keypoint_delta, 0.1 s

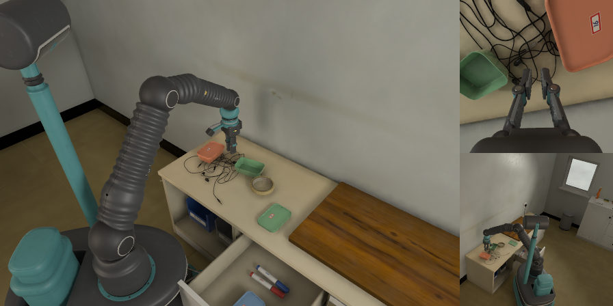R -30 828 1104, 0 100 0, -55 0 84, 14. Camera 1282, -3 61 79, 100 4 0

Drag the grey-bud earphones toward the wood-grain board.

R501508501506500499493500500
